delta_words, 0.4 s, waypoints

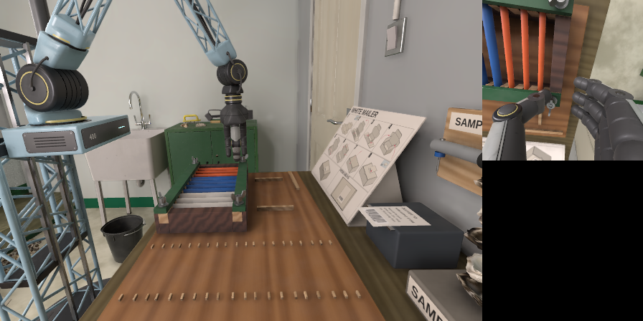R -27 217 892, 1 100 0, -3 0 100, 38, tips 0 -33 176, 30 29 178, 0 29 178, -30 29 178. Camera 322, -1 27 96, 100 5 0

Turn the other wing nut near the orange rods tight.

R right 20 away 32 tipaway 0 close 1t500501500i500500500m500499500r500500500
